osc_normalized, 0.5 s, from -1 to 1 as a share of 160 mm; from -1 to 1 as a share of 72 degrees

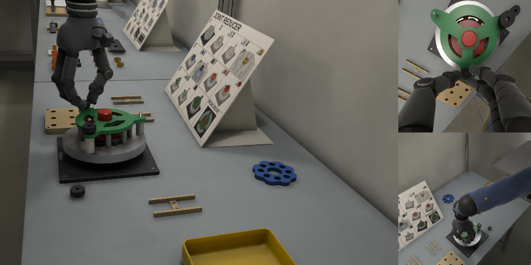R 473 -406 118, 0 0 -100, -97 -22 0, 14, tips 0 -19 177, 15 19 178, -15 17 178. Base. Camera 140 -1259 450, 56 72 -41, 81 -58 8

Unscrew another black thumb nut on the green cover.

[-0.007, 0.011, 0.001, 0.003, 0.001, 0.715, 1.00, 0.000, 0.000, 0.000, 0.000, 0.000, 0.000, 0.000, 0.000, 0.000, 0.000, 0.000, 0.000]
